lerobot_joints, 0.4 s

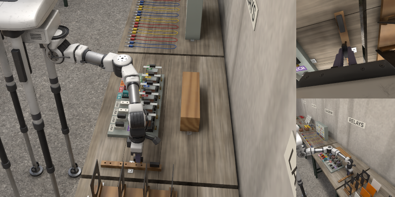R joints 13 91 94 66 87 86 101, 689 -460 61, 0 0 -100, 1 -100 0, 14. Torso joints 673. Base. Camera 854 -1577 1312, -8 77 -63, 100 10 -1
{"j1.pos": 12.8, "j2.pos": 90.9, "j3.pos": 94.4, "j4.pos": 65.9, "j5.pos": 87.3, "j6.pos": 86.3, "j7.pos": 101.1, "grip.pos": 12, "t1.pos": 672.7, "forward.pos": 0.0, "left.pos": 0.0, "turn_left.pos": 0.0}

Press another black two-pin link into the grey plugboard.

{"j1.pos": 0.1, "j2.pos": 95.5, "j3.pos": 91.4, "j4.pos": 84.7, "j5.pos": 84.2, "j6.pos": 89.2, "j7.pos": 94.9, "grip.pos": 0, "t1.pos": 672.7, "forward.pos": 0.1, "left.pos": 0.0, "turn_left.pos": 0.0}
